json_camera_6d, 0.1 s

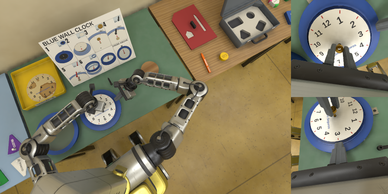R -163 9 945, -61 52 60, -51 -83 20, 0. L -258 61 916, 0 24 97, 97 22 -5, 21. Base. Camera 961, 0 -24 -97
{"right": {"position": [-0.163, 0.009, 0.945], "rotation": [-0.604, 0.185, -0.775, -0.515, -0.833, 0.203], "gripper": 0.000}, "left": {"position": [-0.258, 0.061, 0.916], "rotation": [0.223, -0.947, 0.230, 0.975, 0.217, -0.050], "gripper": 0.021}, "base": [0.000, 0.000, 0.000]}

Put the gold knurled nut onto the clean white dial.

{"right": {"position": [-0.163, 0.012, 0.954], "rotation": [-0.601, 0.189, -0.777, -0.520, -0.830, 0.201], "gripper": 0.000}, "left": {"position": [-0.260, 0.063, 0.925], "rotation": [0.223, -0.948, 0.229, 0.975, 0.217, -0.049], "gripper": 0.000}, "base": [0.000, 0.000, 0.000]}
